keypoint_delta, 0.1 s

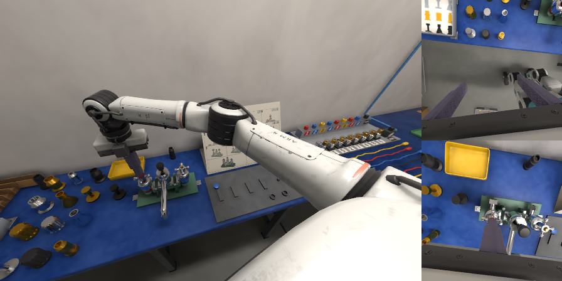R -259 413 317, 0 100 0, 96 0 27, 0. L -436 260 -48, 0 100 0, 87 0 50, 128. Base. Head -30 40. Camera 571, 0 64 77, 100 0 0

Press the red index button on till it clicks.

R500493499500500500500500500 L500499500 B500500500 E501500
